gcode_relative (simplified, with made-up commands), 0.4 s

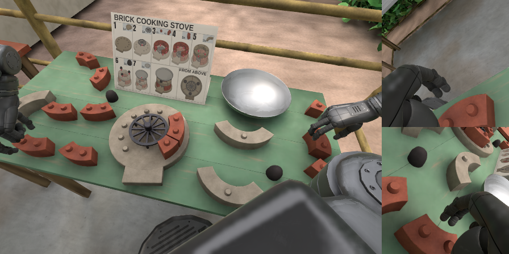R 139 -588 867, 0 0 -100, 52 86 0, 59, tips 15 9 125, 23 83 126, 6 84 125, -10 40 66, -21 39 60. L 563 264 886, 0 0 -100, 79 -61 0, 64, tips 15 -7 124, 24 -86 126, 7 -86 125, -10 -40 66, -22 -39 60. Base. Head -29 52. Camera 89 -38 1341, 49 -30 -82, -48 -88 3

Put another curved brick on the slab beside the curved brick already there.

T1 G91 G1 X0.2 Y0.2 Z-18.3 A-0.2 B0.3 C-0.5 S45.9
T1 M100 (thumb) 0.1 2.9 0.0
T1 M100 (index) 0.0 -4.1 -0.2
T1 M100 (middle) 0.0 -5.5 0.1
